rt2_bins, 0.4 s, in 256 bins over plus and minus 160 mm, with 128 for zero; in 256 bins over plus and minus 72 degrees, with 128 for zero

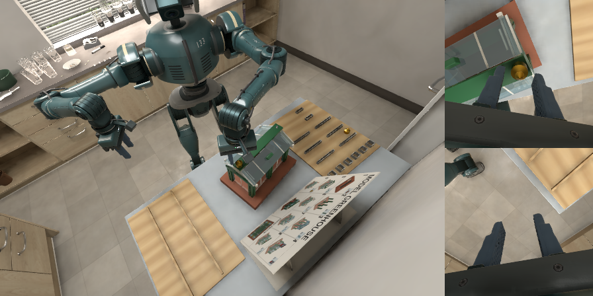R 371 -330 1092, 0 0 -100, 96 -27 0, 40. L 556 17 1053, 0 0 -100, -24 -97 0, 38. Base. Camera 907 -94 1641, -58 11 -81, 36 93 -13

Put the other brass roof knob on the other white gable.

0 128 128 128 128 128 128 162 124 166 144 128 128 155 166 128 128 128
